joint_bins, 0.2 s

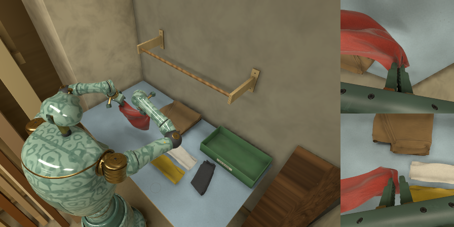R joints 83 29 -62 109 113 -136 -60, 512 -121 255, 37 -1 -93, -1 -100 0, 11. L joints 93 29 -75 107 111 -121 -65, 513 105 254, 37 1 -93, 0 100 1, 4. Torso joints 350. Base. Camera -226 -668 1158, 62 34 -70, 46 -89 -2

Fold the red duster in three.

128 128 128 127 128 128 128 14 128 128 128 128 128 128 127 13 128 128 131 129
